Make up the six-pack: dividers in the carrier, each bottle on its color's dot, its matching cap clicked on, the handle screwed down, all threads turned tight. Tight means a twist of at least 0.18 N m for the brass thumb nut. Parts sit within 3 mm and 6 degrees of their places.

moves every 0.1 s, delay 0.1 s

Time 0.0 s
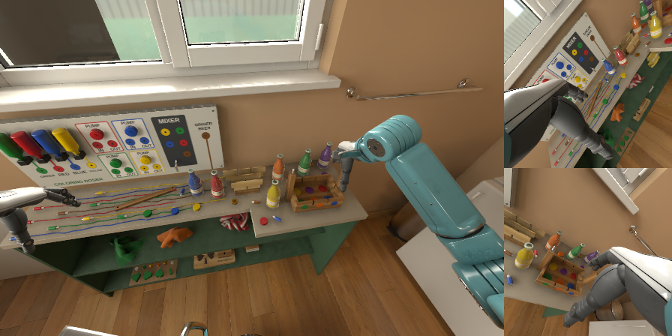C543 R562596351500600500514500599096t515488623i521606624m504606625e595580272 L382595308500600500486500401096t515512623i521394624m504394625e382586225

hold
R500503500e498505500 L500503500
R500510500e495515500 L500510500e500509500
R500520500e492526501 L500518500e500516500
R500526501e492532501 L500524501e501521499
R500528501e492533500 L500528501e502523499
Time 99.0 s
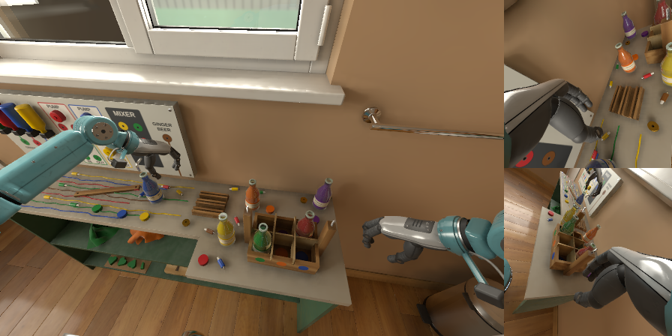C543 R573608298500600500431500573035t515522624i521572625m504572625e628563221 L425606363501600500430500429045t515483624i521423625m504423625e381564281

L450505515500497501500
L456505514500498501500
L463506511
L474507508500499500500
L484508505
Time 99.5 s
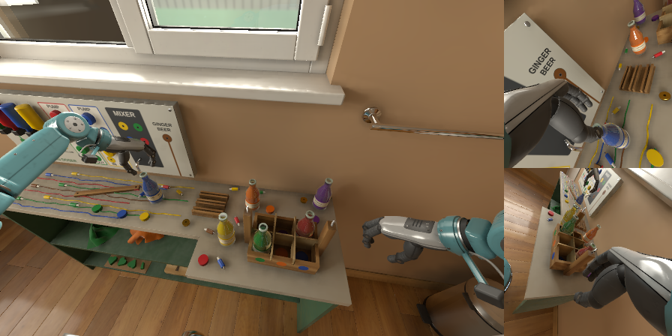C543 R573608298500600500431500573035t515522624i521572625m504572625e628563221 L402608370501600500432500426045t515483624i521423625m504423625e382563283

L493505503500499501500
L498502501
hold
hold
hold
L500501501
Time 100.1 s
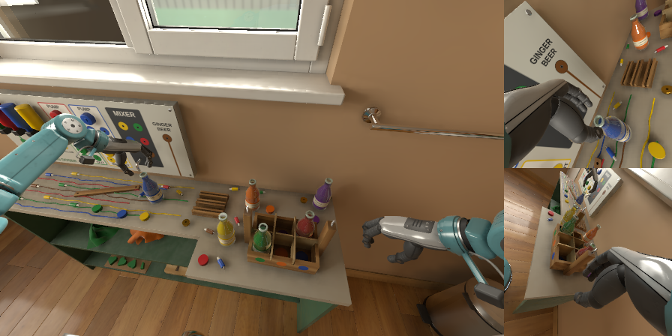C543 R573608298500600500431500573035t515522624i521572625m504572625e628563221 L399610371500600500433500426045t515483624i521423625m504423625e383563284

L500503501
L500509501501500500500
L500515501
L500519500e502504500
L500520500
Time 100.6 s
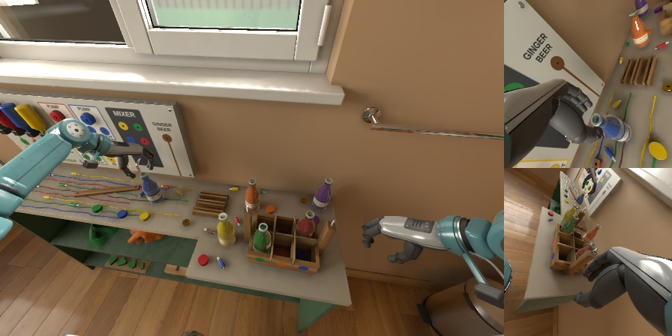C543 R573608298500600500431500573035t515522624i521572625m504572625e628563221 L399615371500600501433501426045t515483624i521423625m504423625e384564284

L499517500
L500514500
L500507500
hold
hold
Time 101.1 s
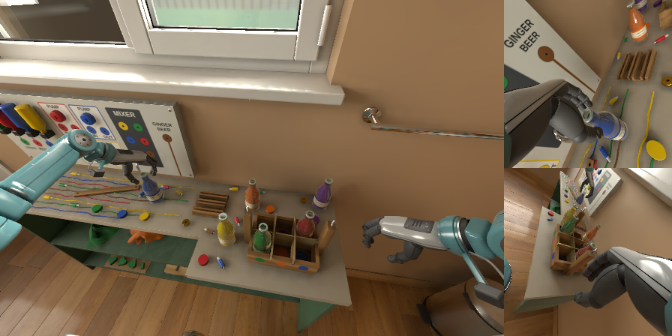C543 R573608298500600500431500573035t515522624i521572625m504572625e628563221 L399621371500600501433500426045t515483624i521423625m504423625e385566285

L500500500t501497500i500503500m500503500
Lt501495500i500505500m500505500
Lt500495500i500505500m500505500
Lt500496500i500505500m500505500
Lt500496500i500505500m500505500
Li500505500m500505500
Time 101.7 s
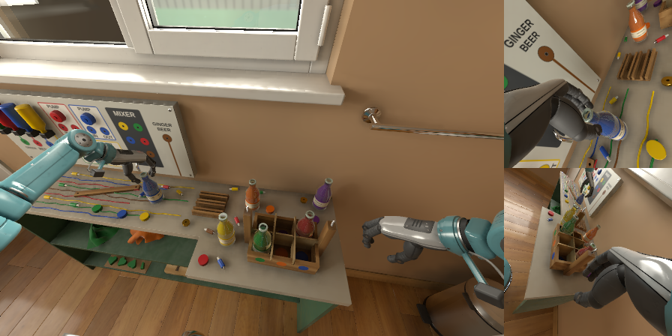C543 R573608298500600500431500573035t515522624i521572625m504572625e628563221 L399621371500600501433500426034t515478624i521430625m504430625e385566285

Lt500497500i500505500m500505500
Lt500497500i500505500m500505500
Lt500496500i500505500m500505500
Lt500496500i500505500m500505500
Lt500496500i500500499m500505500
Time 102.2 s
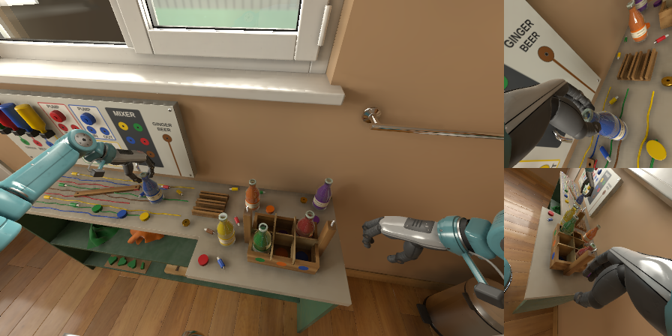C543 R572608298500600500431500573035t515522624i521572625m504572625e628563221 L399621371500600501433500426022t515473624i521437626m504437626e385566284

Lt500499500i500502500m500501500
Lt500493498i500506498m500502498
Lt501488497i499510498m500503498
Lt501489497i499508497
Li499508498m500504499
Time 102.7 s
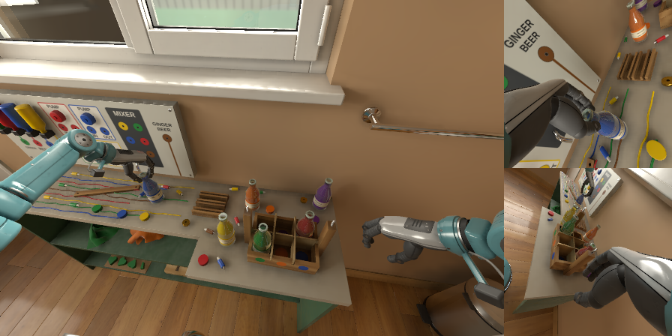C543 R572608298500600500431500573035t515522624i521572625m504572625e628563221 L399621371500600501433500426019t515472624i521438626m504439625e385566284

hold
hold
R508499499 L500495500i500509497
R517498497 L500489500
R525497496 L500478500t500489497
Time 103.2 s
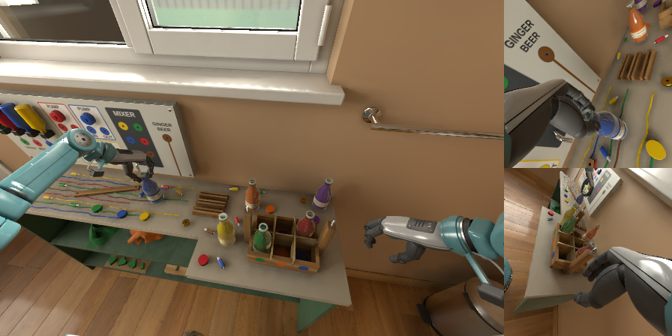C543 R575608298500600500431500573035t515522624i521572625m504572625e628561220 L399621371500600500433500426019t515472624i521438626m504439625e385566284

R530497495e508462490 L502468500t501487497i499509497m501504498
R530496496e506467489 L503459499t501485496i499510497m501505498
R527496496e501489487 L504455497500501500500t501484496i499511497
R523497496 L507451494500502500500
R519499496 L511449491500503500500
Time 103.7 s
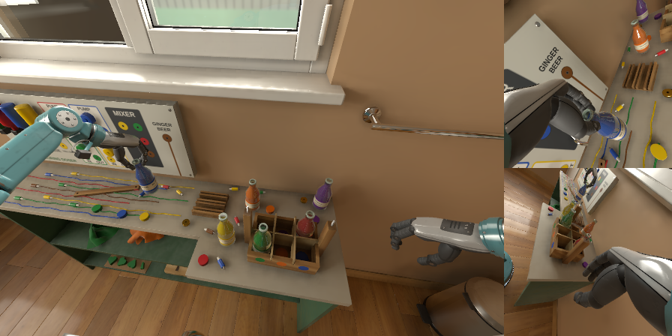C543 R589606296500600500431500573035t515522624i521572625m504572625e631547214 L400603370500600501433500426018t515472624i521438626m504439625e381560283

R511499498 L515448488500504500500
L519451485499506500500
L525456480499507500500
R500500500 L529461476500508499500
L534469471500510499500e493490494
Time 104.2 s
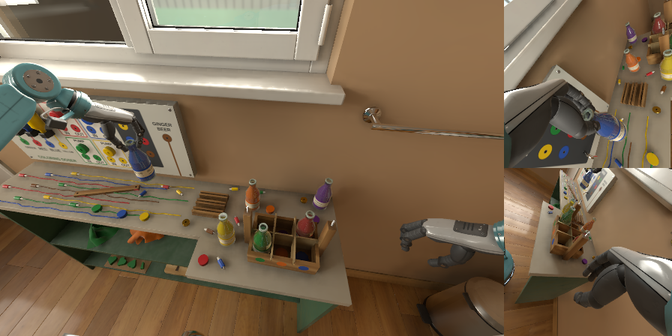C543 R592605295500600500431500573035t515522624i521572625m504572625e630552211 L410578362499600500426500433018t515472624i521438626m504439625e378553282

L537476469500511500500
L540484467499511500500
L542490466499512500500
L543495465500512499500
L543499466500512499500
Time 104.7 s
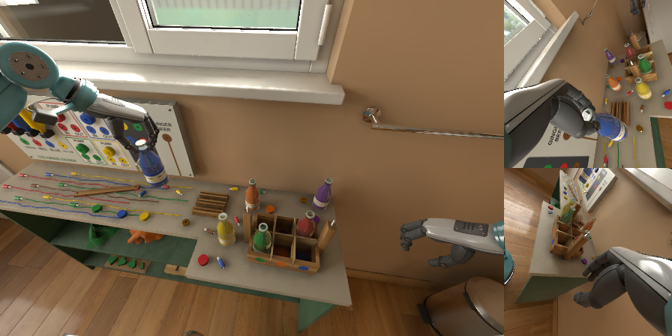C543 R592605295500600500431500573035t515522624i521572625m504572625e630552211 L430569345499600501414499449018t515472624i521438626m504439626e376550280

L544501467500513499500
L546501469499513500500
L548501471499513500500
L548501473500513500500
L549501475500513499500
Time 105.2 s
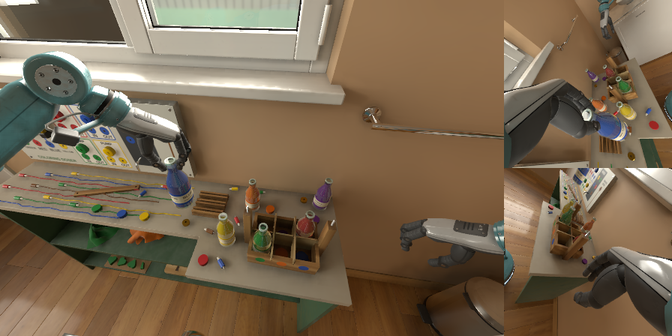C543 R592605295500600500431500573035t515522624i521572625m504572625e630552211 L454570329499600501405499469018t515472624i521438626m504439626e379553284

L550501478500513499500t502485496i499511496
L552501480499514500500
L552501482500514500500
L553501484500514500500
L553501487500514500500
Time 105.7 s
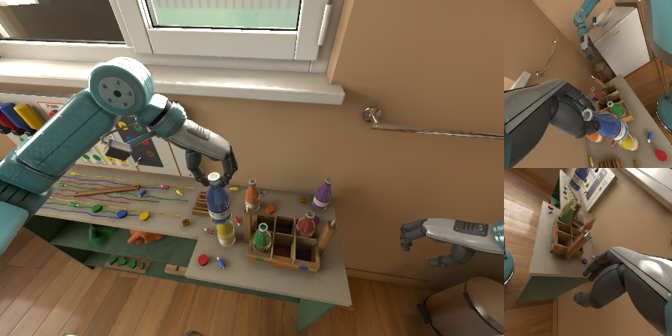C543 R592605295500600500431500573035t515522624i521572625m504572625e630552211 L480571318499600501400499493018t515472624i521439626m504439625e396558298

L551501489500514500500
L547501491500512499500
L528500494500507499500
L508499498
L497499500
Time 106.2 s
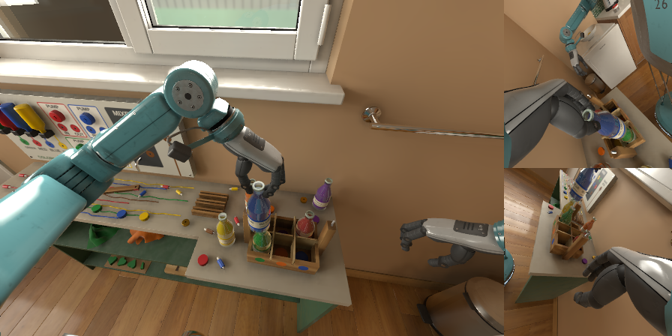C543 R592605295500600500431500573035t515522624i521572625m504572625e630552211 L501572314499600501401499512018t515472624i521439626m504439625e417559308

L500500500
L520502499500505500500
L541505497500510500500
L553509496500513500500
L553513496500513500500
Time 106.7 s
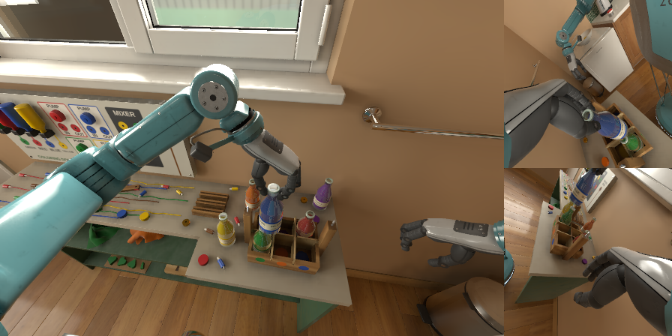C543 R592605295500600500431500573035t515522624i521572625m504572625e630552211 L511574313500600501402499521018t515472624i521439626m504439625e424559309

L548518496501513500500
L543523496501511500500
L535528497500509499500
L526530498500507499500
L516528499e511508495
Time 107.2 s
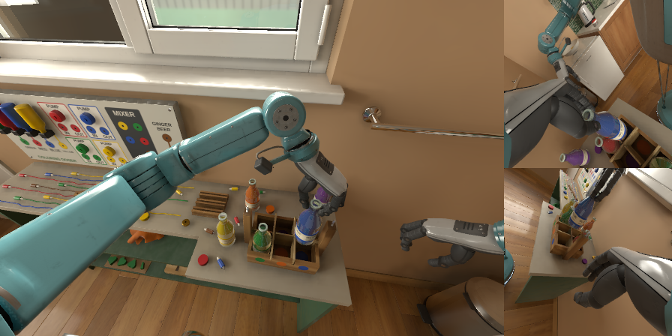C543 R592605295500600500431500573035t515522624i521572625m504572625e630552211 L533586312499600500409499540018t515472624i521439626m504439625e447561309

L508524499501502500500
L503517500
L501511500
L500504500
hold
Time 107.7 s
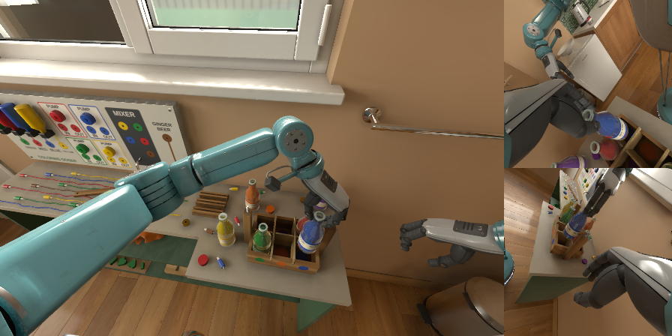C543 R592605295500600500431500573035t515522624i521572625m504572625e630552211 L537596311499600501410499543018t515472624i521439626m504439625e450565307

hold
hold
hold
L500500499
L499502498500500499500
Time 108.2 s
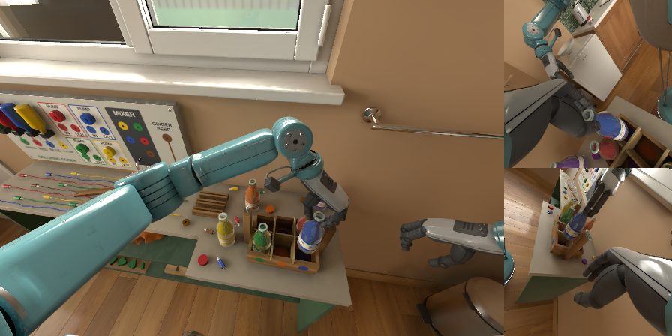C543 R592605295500600500431500573035t515522624i521572625m504572625e630552211 L537596311499600501410499543018t515472624i521439626m504439625e450566307

L499506498
L499511498
L500517498
L500520499
L500523499500500499500t503484495
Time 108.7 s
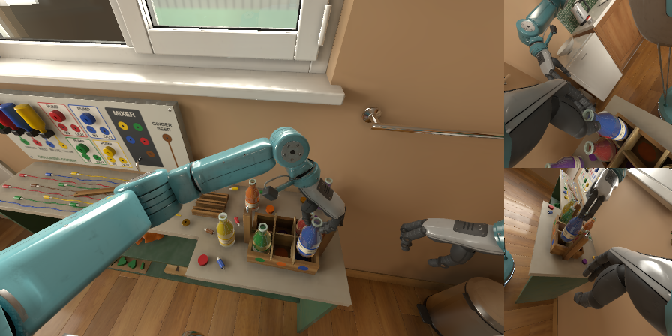C543 R592605295500600500431500573035t515522624i521572625m504572625e630552211 L537602311500600501410500543018t515472624i521439626m504439625e449569306

L500523500
L500522500
L500520500
L500516499
L500510500
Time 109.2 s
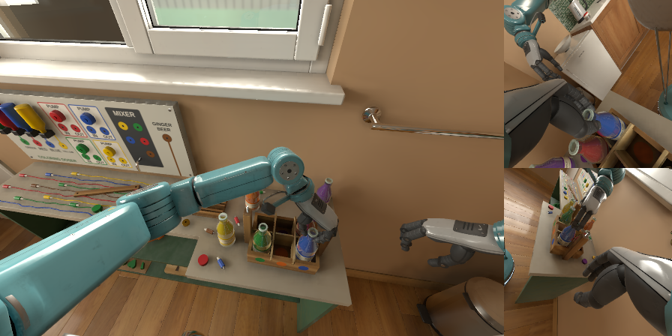C543 R592605295500600500431500573035t515522624i521572625m504572625e630552211 L537614311501600501410501543018t517472624i521438626m504439625e448574303

Lt500485496
hold
hold
hold
hold
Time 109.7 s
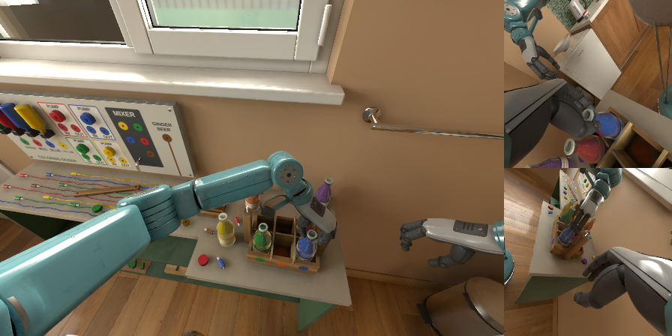C543 R592605295500600500431500573035t515522624i521572625m504572625e630552211 L537616311501600501410501543018t516472624i521438626m504439625e448576302

L500500500
L501501500
L501502499
L501502499
L500502500
L500503500
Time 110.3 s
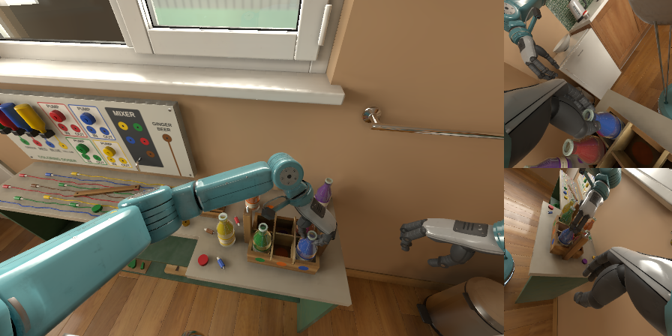C543 R592605295500600500431500573035t515522624i521572625m504572625e630552211 L537617310501600501410501543018t516472624i521438626m504439625e448576302

L499505500500500501500
L498507500
L499505500
hold
hold
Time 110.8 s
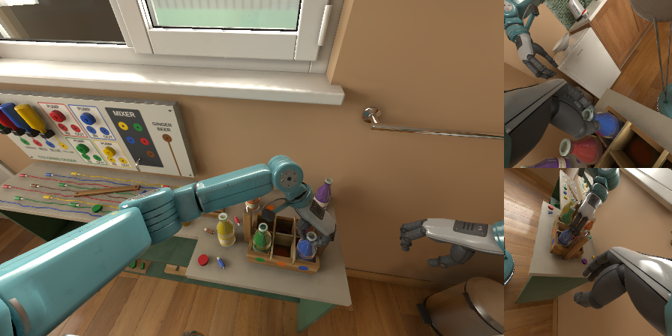C543 R592605295500600500431500573035t515522624i521572625m504572625e630552211 L537619311501600501410500543018t515472624i521439626m504439625e449577302

L498504500
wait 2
L498505500t500492498i500505498m500502499
Lt500501500i500501500m500501500
Li500499500m500499500
Lt500502500i500498500m500498500
Lt500502500i500498500m500497500
Lt500502500i500497500m500497500
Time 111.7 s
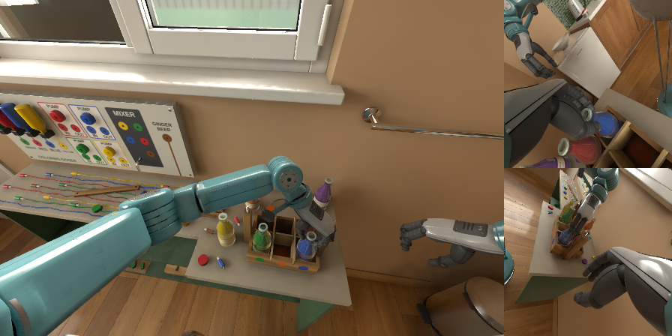C543 R592605295500600500431500573035t515522624i521572625m504572625e630552211 L537620311500600501410500543023t515474624i521436626m504437625e449577302

Lt500506500i500491500m500490500
Lt500504500m500490500
Lt500502500i500495500m500494500
Lm500499500
Lm500501500
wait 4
Re498508499
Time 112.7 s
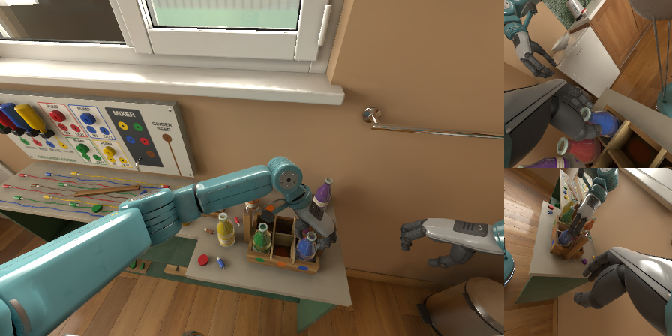C543 R592605295500600500431500573035t515522624i521572625m504572625e630552211 L536620311500600501410500543036t515478624i521428626m504428626e449577301

Re496516499
R499500502499501500500t500496500i500504500m500504500e496517500 L500497500
R498500506499505500500t500495500m500505500 L500487500
R496500511500509500500 L498477501500499500500
R493501515500512500500 L490469502499497500500
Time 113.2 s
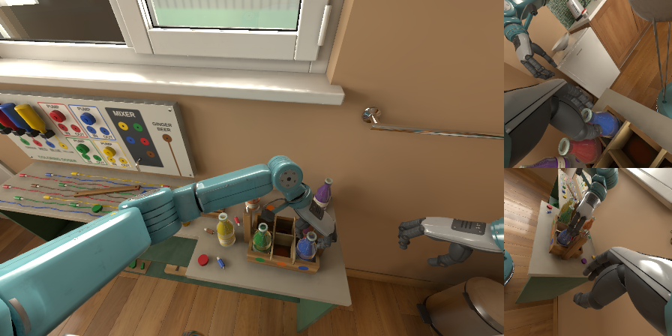C543 R592605296500600499433500575041t515519624i522575625m504575625e629557212 L536618311500600501410500543036t515478624i521428626m504428626e448576302

R492501519500515500500 L478467503499494500500
R491501523500518500500 L463473505500489500500
R489501525501519500500 L452481507500486500500
R489501525501520500500 L446489508499485500500
R489501525500520500500 L445494508499484500500e443498492
